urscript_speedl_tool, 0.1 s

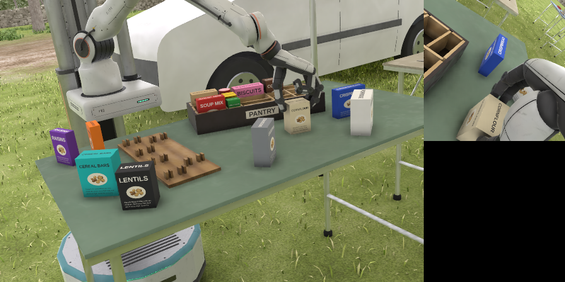R 225 401 1347, 0 100 0, 97 0 22, 64, tips 22 23 176, 33 109 178, 9 109 178, -14 57 91, -30 56 82. Base. Camera 491, -4 34 94, 99 12 0

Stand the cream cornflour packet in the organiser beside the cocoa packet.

speedl(in_tool([0.000, -0.001, -0.027, 0.00, 0.00, 0.00]), a=5)
rq_move(164)
set_thumb([0.000, 0.000, 0.000])
set_index([-0.003, -0.019, -0.002])
set_middle([0.000, -0.020, -0.003])
set_ring([0.000, 0.000, -0.026])
set_little([0.000, 0.000, -0.019])
set_base([0.000, 0.000, 0.00])
